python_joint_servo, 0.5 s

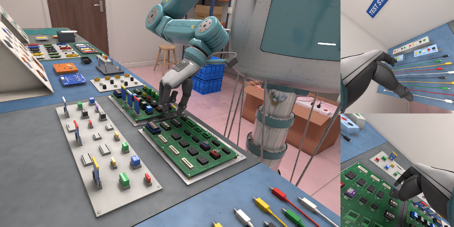R joints -1 46 -41 133 -11 -94 90, 318 -269 88, 7 0 -100, 80 -60 6, 9, tips 15 30 124, 15 64 126, 7 44 69. L joints 71 32 -64 114 42 -98 67, 491 113 307, 0 0 -100, -100 0 0, 96, tips 15 12 123, 21 -106 124, 4 -106 125. Torso joints 426. Base. Camera 801 -82 356, -82 -33 -47, -40 91 5
right.servo_j([-0.023, 0.797, -0.719, 2.324, -0.194, -1.636, 1.570])
right.gripper.move(0.009)
right.move_thumb(0.015, 0.030, 0.124)
right.move_index(0.015, 0.064, 0.126)
right.move_middle(0.007, 0.044, 0.069)
left.servo_j([1.242, 0.551, -1.112, 1.983, 0.734, -1.705, 1.163])
left.gripper.move(0.096)
left.move_thumb(0.015, 0.012, 0.123)
left.move_index(0.021, -0.106, 0.124)
left.move_middle(0.004, -0.106, 0.125)
torso.move(0.426)
base.move(0.000, 0.000, 0.000)

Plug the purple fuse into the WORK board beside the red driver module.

right.servo_j([-0.312, 1.249, -0.452, 2.335, -0.020, -1.328, 1.805])
right.move_index(0.015, 0.063, 0.125)
right.move_middle(0.006, 0.044, 0.073)
left.servo_j([1.241, 0.552, -1.114, 1.982, 0.732, -1.703, 1.163])
torso.move(0.427)
